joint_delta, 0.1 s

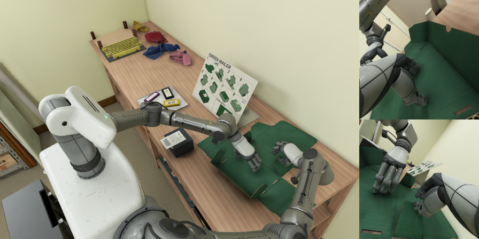R joints 45 25 -28 62 101 -57 -69, 744 -79 63, 14 48 -87, 24 83 50, 12, tips 18 43 129, 24 69 134, 6 74 134, -11 76 131. L joints 50 32 -63 90 70 -49 -35, 642 15 17, 18 -1 -98, -2 100 -1, 79, tips 11 -6 133, 25 -105 134, 7 -96 135, -11 -97 131. Torso joints 797. Base. Camera 47 -455 1016, 37 64 -68, 79 -60 -13

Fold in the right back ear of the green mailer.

R507459503436497507452513t496480506i501506502m500501502r500500500 L496492490481489501500485t500499501i499509501m500500500r500500500 T499 B500500500
